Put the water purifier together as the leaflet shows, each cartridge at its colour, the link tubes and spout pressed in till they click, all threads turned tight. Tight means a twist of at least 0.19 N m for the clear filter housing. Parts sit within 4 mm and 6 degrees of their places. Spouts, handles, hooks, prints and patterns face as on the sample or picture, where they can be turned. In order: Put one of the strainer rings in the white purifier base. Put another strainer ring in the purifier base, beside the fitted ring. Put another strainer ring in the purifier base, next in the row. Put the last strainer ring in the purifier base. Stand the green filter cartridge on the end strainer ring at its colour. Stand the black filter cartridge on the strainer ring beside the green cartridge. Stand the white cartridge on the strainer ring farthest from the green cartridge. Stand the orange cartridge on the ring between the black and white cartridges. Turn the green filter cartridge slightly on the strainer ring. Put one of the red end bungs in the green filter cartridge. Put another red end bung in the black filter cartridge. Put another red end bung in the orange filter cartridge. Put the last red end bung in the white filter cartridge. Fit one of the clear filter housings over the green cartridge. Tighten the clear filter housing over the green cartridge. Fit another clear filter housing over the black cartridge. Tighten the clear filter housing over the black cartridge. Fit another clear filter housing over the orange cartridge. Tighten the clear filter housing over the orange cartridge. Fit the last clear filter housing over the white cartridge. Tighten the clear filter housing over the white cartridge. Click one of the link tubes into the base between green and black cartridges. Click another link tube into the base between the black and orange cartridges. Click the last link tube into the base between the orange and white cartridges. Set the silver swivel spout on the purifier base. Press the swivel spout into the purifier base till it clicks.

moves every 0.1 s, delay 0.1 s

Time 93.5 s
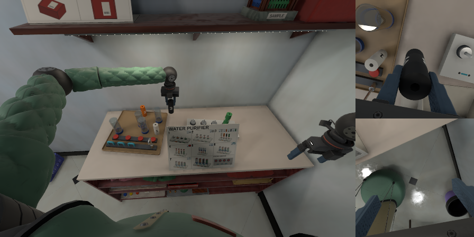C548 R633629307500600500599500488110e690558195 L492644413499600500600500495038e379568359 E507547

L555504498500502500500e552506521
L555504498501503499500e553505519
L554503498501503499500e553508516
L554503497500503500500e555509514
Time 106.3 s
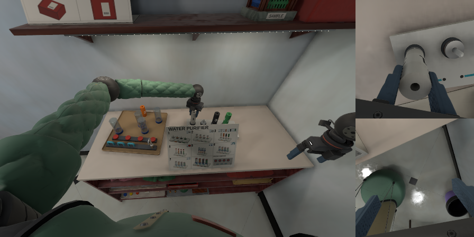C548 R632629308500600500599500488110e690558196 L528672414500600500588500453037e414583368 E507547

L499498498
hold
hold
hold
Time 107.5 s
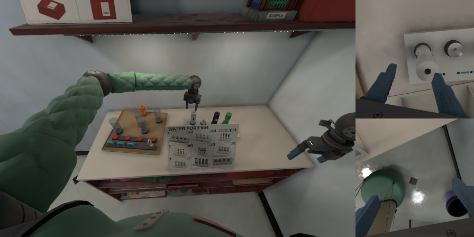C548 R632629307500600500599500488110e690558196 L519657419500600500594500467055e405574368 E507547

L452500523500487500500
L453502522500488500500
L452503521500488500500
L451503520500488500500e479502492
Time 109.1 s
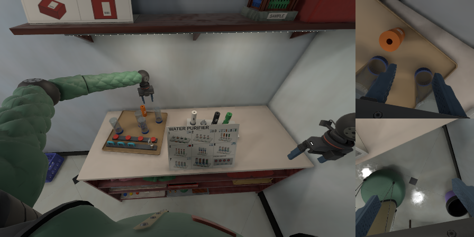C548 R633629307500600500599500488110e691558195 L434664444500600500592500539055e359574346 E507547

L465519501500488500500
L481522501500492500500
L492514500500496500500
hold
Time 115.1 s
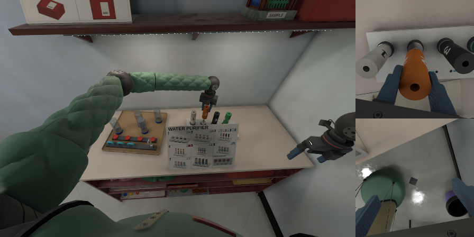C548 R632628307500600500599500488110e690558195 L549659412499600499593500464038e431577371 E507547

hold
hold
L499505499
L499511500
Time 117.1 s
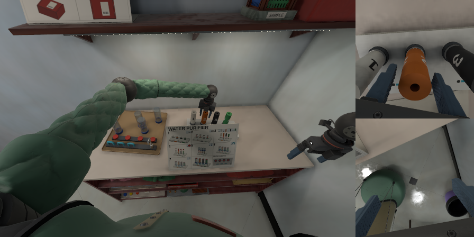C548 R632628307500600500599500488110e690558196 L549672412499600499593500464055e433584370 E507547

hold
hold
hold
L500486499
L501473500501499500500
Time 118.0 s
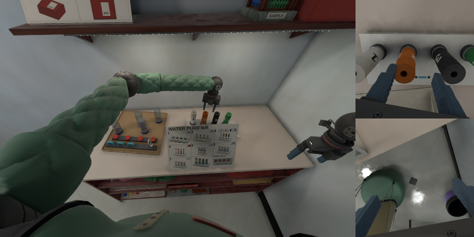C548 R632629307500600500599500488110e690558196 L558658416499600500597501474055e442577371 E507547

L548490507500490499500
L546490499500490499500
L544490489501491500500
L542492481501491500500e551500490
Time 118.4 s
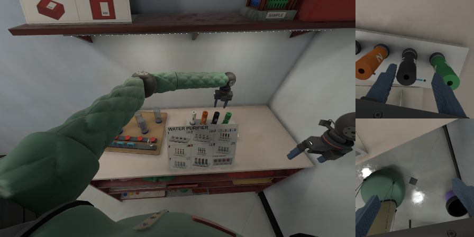C548 R632629307500600500599500488110e689558196 L578654417499600499599500489055e461577369 E507547

L535506479501490499500
L526523481501489499500
L515536487500491500500
L506537495500493500500
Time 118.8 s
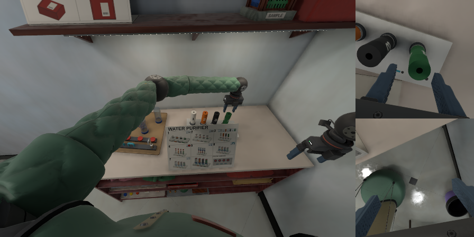C548 R631629308500600500599500488110e689558196 L590662410500600500600500503055e473582365 E507547

L500530499e517518489
L499518499
L498506499
hold
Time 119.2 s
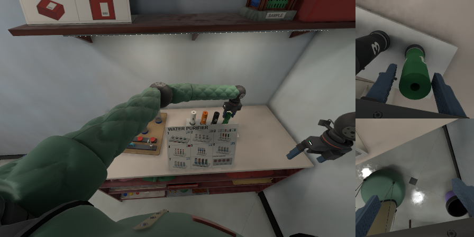C548 R631629307500600500599500488110e689558196 L591673409500600499600500506055e475587363 E507547

hold
L499498499
L499499499500500500470
hold
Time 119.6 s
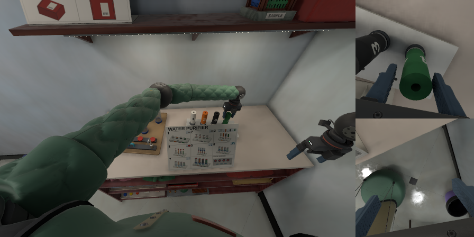C548 R632629307500600500599500488110e689558196 L591672409500600500600500506048e475587363 E507547

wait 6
L498498499
hold
hold
L498498499501510500500
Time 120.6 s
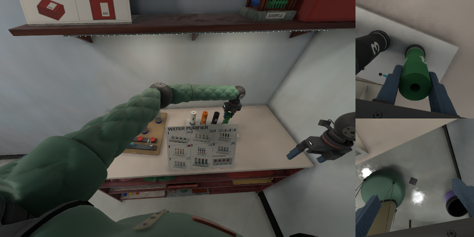C548 R631629307500600500599500488110e689558196 L591672409500600499600500506038e475587363 E507547

L498498499501520500500
L498498499500523500500
L498498499500524500500
L498498499500524500500e512499496
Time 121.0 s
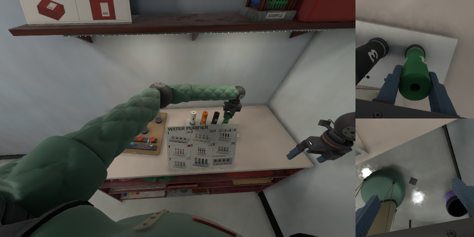C548 R631629307500600500599500488110e689558196 L590672409500600500598500479038e475587363 E507547

L498499499500523500500
L498499499500514500500
L498499499501505500500
hold
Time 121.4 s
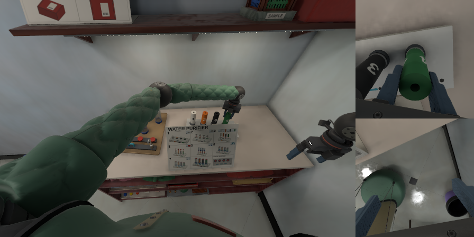C548 R631629307500600500599500488110e689558196 L590673410500600500589500455038e475586364 E507547

hold
L499499499500500500517
L499498499
hold
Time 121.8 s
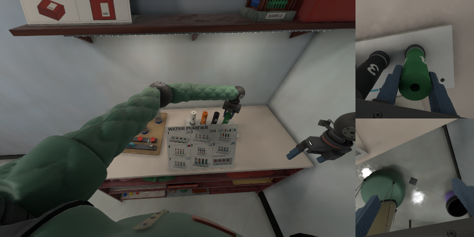C548 R631629307500600500599500488110e689558196 L590673410500600500589500454055e475587363 E507547

hold
hold
hold
L498482499
L497466498500499500500
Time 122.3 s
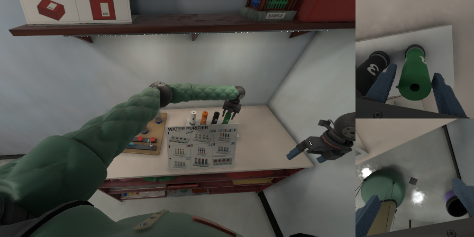C548 R631629307500600500599500488110e689558196 L590670409500600500589500454055e474585364 E507547

L490456496500497500500e494479507
L480455490500495500500e482479510
L465466486500492500500e467485511
L454481480500490500500e457492510
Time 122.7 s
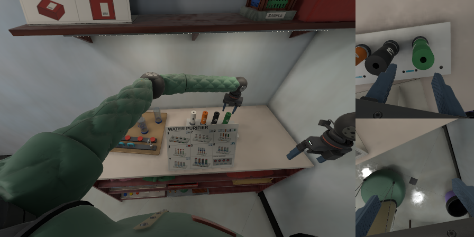C548 R631629307500600500599500488110e689558196 L582653406500600500592500461055e461576369 E507547

L447491478499490500500
L447496478499491500500
L447499479499492500500
L446500479499492500500e453501500
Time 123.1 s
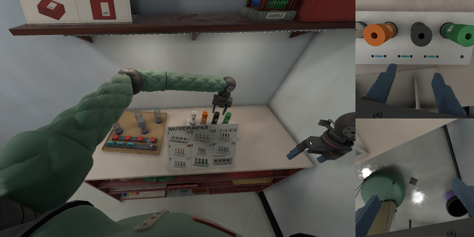C548 R632629307500600500599500488110e690558196 L561651397500600500596500474055e437575372 E507547

L445500479500491500500e451500498
L445499480500490501500e452500496
L445500481499490501500e455501494
L443499482499491500500
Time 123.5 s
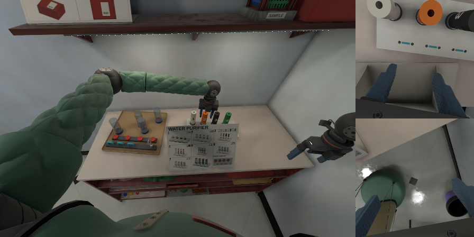C548 R632628307500600500599500488110e690558196 L538651389500600501599500487055e414573370 E507547

L443500483499492500500
L443500485499492500500
L443499487500493501500e452498485
L444499488500493501500e455495484
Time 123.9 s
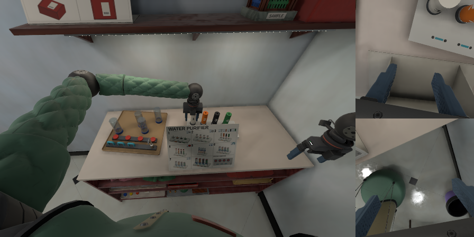C548 R632629307500600500599500488110e690558196 L514651383500600500600500499055e391573364 E507547

L444499490499493500500e454496481
L444499492499493500500e454499478
L443499494500492500500e455497476
L442501495500491500500e455498473
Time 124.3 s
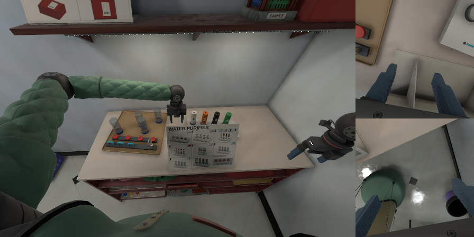C548 R633629308500600500599500488110e690558196 L490651380500600500599500510055e369571354 E507547

L443505496500491500500e458499472
L445511496500491500500e462500472
L448519496500490501500
L451527497500489501500
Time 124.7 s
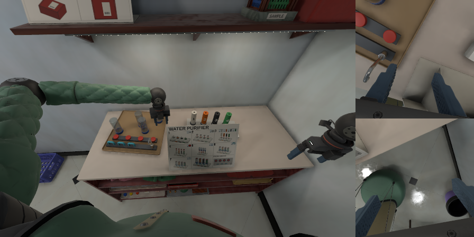C548 R633628308500600500599500488110e691558196 L467656378500600500597500524055e351571340 E507547

L459537497500489500500
L468544498500489500500
L479550498500490500500e498519493
L488552498500492500500e506520500
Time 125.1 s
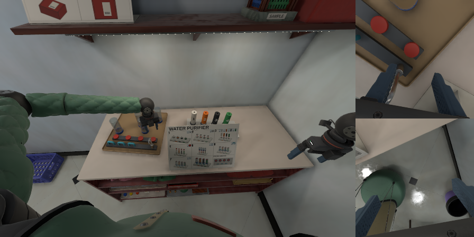C548 R633629308500600500599500488110e691558196 L453676378500600500592500540055e344578332 E507547

L495544499500495500500e509520503
L498536499e509519503
L499519499e507511503
hold
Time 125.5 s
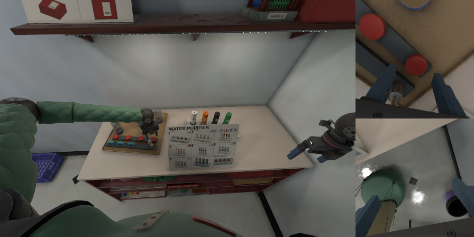C548 R633629308500600500599500488110e691558196 L452691377500600499590500544055e346585332 E507547

hold
hold
hold
L499499500
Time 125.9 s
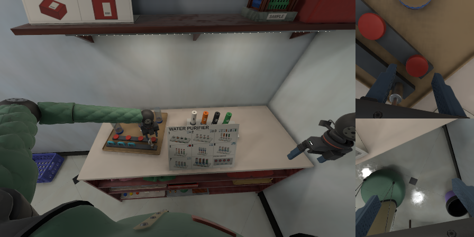C548 R633629308500600500599500488110e691558196 L452691378500600500590500544055e346585332 E507547

L500500500
L500500500
hold
hold
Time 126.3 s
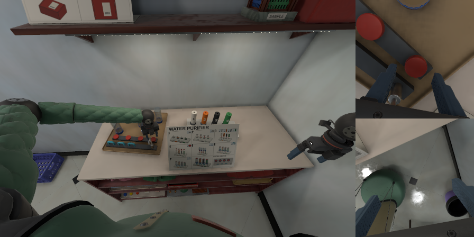C548 R633629308500600500599500488110e691558196 L452691378500600500590500544055e346585332 E507547

hold
L500508500
L500517500
L500518499
L500514499
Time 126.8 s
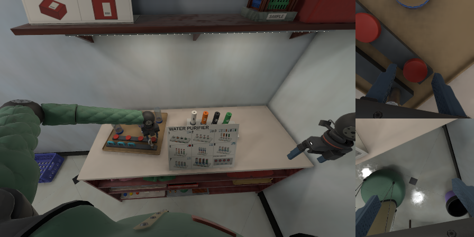C548 R633629308500600500599500488110e691558196 L453697378500600499590500544055e348588333 E507547

L499507499
hold
hold
hold
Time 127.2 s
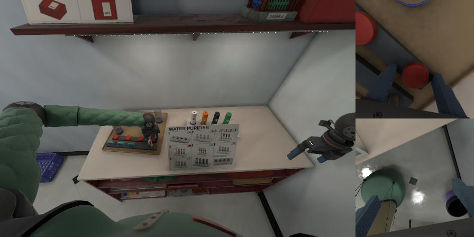C548 R633629308500600500599500488110e691558196 L453699378500600500590500544055e348589333 E507547

hold
hold
L500499500500500500470
hold
hold
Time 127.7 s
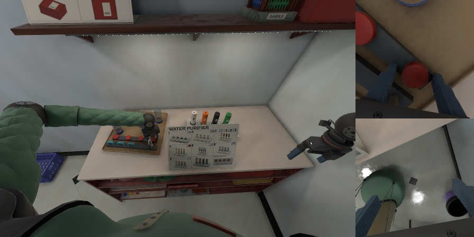C548 R633629308500600500599500488110e691558196 L453699378500600500590500544038e348589333 E507547

hold
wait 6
L499499498
hold
hold
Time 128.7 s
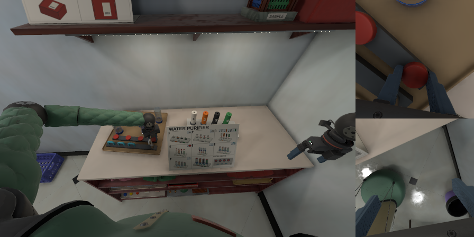C548 R633629308500600500599500488110e691558196 L453699378500600500590500544036e348589333 E507547

hold
L499490499
L499479499e497489502
L500464500500501500500e496482503
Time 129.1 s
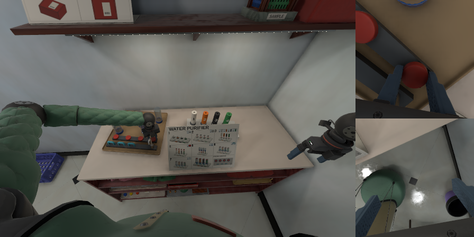C548 R633629308500600500599500488110e691558196 L453695378500600500590500544036e347587333 E507547

L504454502500502500500e497480504
L509450505500503500500e501481507
L516449509500503500500e508482513
L524455514500504500500e516486519
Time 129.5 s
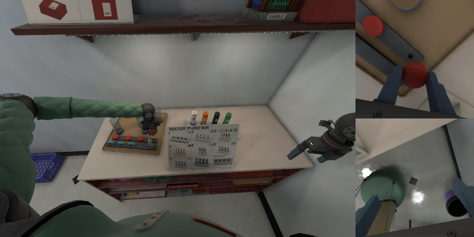C548 R633629308500600500599500488110e691558196 L457675380500600500592500540036e346578335 E507547

L532459520500504500500e525489525
L537469523499504500500e534493530
L541475525500504500500e538496531
L544481526500503500500e543497532
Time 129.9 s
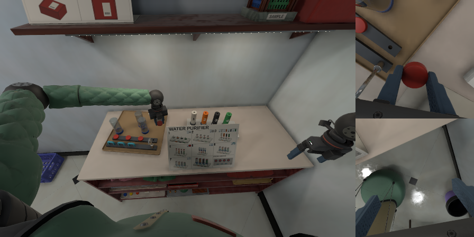C548 R633629308500600500599500488110e691558196 L472661390500600499594500534036e358574346 E507547

L545486526500503500500
L545490526501503500500
L547492525501503499500
L547494522501503499500e552503525
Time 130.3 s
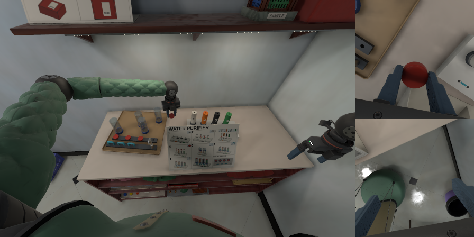C548 R633629308500600500599500488110e690558196 L492656401500600499595501530036e377574357 E507547

L550494520501503500500e555502524
L551494516501503500500e555503521
L552494513e554503518
L553493510500502499500e556503516
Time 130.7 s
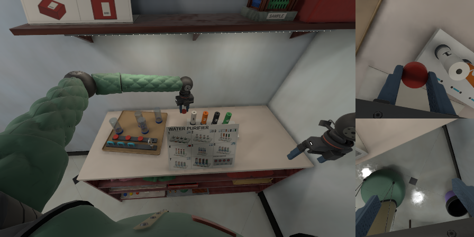C548 R633629307500600500599500488110e690558196 L515655409499600500596501527036e398574366 E507547

L552493507500503500500e556505513
L553494505501504500500e557504511
L553494503501504500500e559503509
L552493501500503499500e556502506
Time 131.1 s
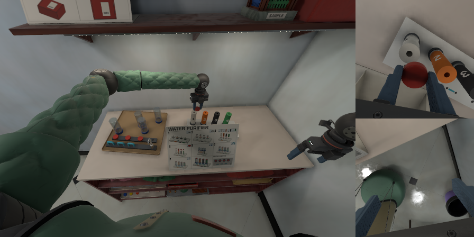C548 R632629307500600500599500488110e690558196 L538653412499600500598501522036e420575371 E507547

L554493500500503499500e560503504
L553494499501503500500e560503501
L554494497501503500500e560503498
L553493496501503500500e562503496
